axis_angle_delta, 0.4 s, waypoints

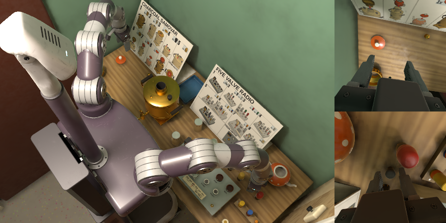R 439 -400 36, 0 0 -100, -86 -51 0, 37. L 403 544 184, 1 0 -100, 0 -100 0, 66. Base. Camera -80 -465 1483, 28 37 -88, 78 -62 -2

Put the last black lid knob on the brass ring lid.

right position: 0.0 0.1 -1.9; rotation: -0.18 -0.34 -0.92 0.1
left position: 0.0 0.0 0.0
base: 0.0 0.0 0.0
